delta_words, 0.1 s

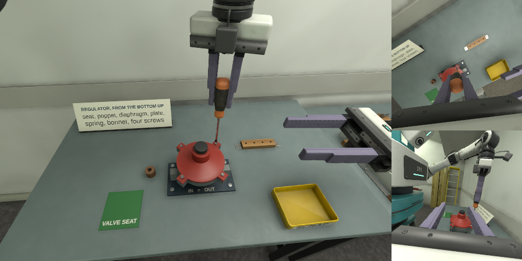R 201 249 224, -100 0 0, 0 0 100, 71. L 57 236 327, 0 100 0, 96 0 -27, 29. Base. Head 0 46. Camera 489, 0 72 70, 100 0 0

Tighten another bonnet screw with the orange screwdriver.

R right 0 tipaway 0 L near 1 ccw 29 close 29 B500500500 E499500
